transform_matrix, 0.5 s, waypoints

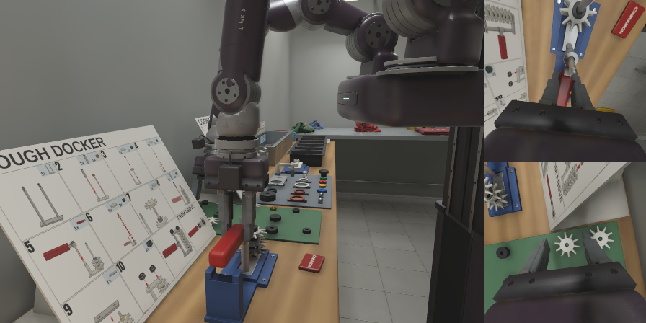R 462 -36 62, 7 52 -85, 99 -12 1, 64. L 339 221 110, 1 4 -100, -100 10 0, 26. Base. Camera 246 719 326, 16 -97 -19, -99 -16 -2
right matrix: 0.099 0.993 0.068 0.462 0.845 -0.121 0.520 -0.036 0.525 0.006 -0.851 0.062; gripper: 0.064
left matrix: -0.099 -0.995 0.006 0.339 -0.994 0.100 0.043 0.221 -0.043 -0.001 -0.999 0.110; gripper: 0.026
base: 0.000 0.000 0.000

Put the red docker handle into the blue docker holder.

right matrix: 0.111 0.991 0.077 0.461 0.844 -0.135 0.519 -0.036 0.525 0.007 -0.851 0.063
left matrix: -0.101 -0.995 0.005 0.339 -0.994 0.101 0.046 0.221 -0.046 -0.001 -0.999 0.098; gripper: 0.016
